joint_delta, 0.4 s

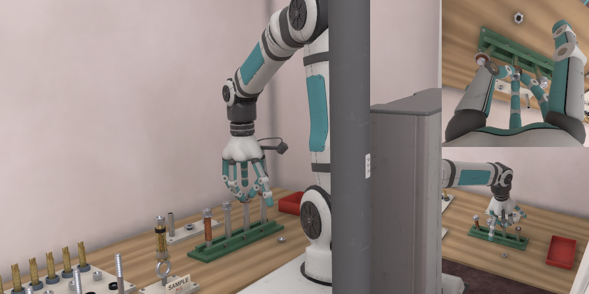R joints 27 1 119 0 60 -84, 430 -190 937, 0 0 -100, 55 84 0, 15, tips 0 -15 146, 91 -29 145, 10 13 147, -9 13 146, -94 -30 144. Torso joints 538. Camera -417 850 1337, 65 -73 -20, -76 -65 -5

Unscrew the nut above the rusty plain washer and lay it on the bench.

R499498502497499004485t500510494i500500500m492490493r506492495l500500500
